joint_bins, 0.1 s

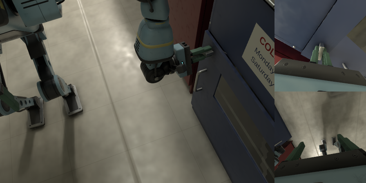R joints 153 -2 -82 83 -73 99 -92, 491 87 777, 0 0 -100, 0 -100 0, 110. L joints -22 120 -7 105 30 -100 105, 363 723 555, 0 100 0, 40 0 -92, 12. Torso joints 96. Camera 835 369 1223, -52 9 -85, 32 94 -10

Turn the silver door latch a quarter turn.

128 128 128 128 128 128 128 255 129 116 137 128 117 122 157 0 128
